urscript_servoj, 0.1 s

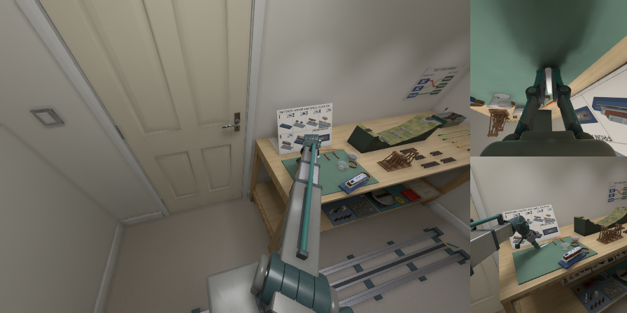R joints 38 89 101 97 -16 -67 38, 602 -500 32, 14 -43 -89, 95 31 0, 8. Torso joints 603. Base. Camera 35 150 756, 69 -18 -70, -25 -97 0
servoj([0.6587, 1.5448, 0.101, 0.097, -0.2797, -1.1637, 0.6613])
rq_move(233)
set_torso([0.603])
set_base([0.000, 0.000, 0.0000])

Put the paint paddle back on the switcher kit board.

servoj([0.6595, 1.5346, 0.101, 0.098, -0.2775, -1.1552, 0.6637])
rq_move(255)
set_base([0.000, 0.000, 0.0002])
